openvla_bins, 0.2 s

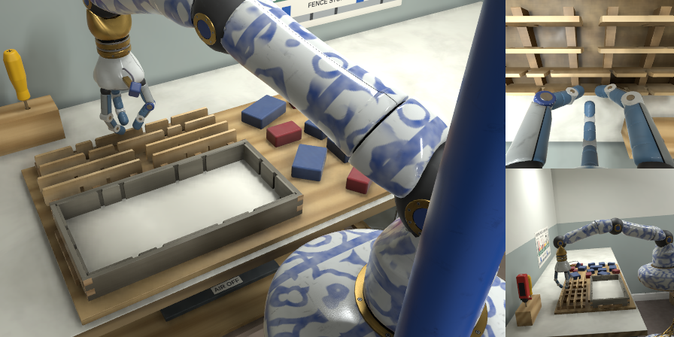R -245 -89 1039, 0 80 60, -100 0 0, 20, tips 0 -18 146, 16 9 147, -16 9 147. Base. Camera 1427, 0 -80 -60

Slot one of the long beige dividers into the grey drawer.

128 137 134 128 129 129 35 128 129 128 127 127 128 129 127 128 128 128 128
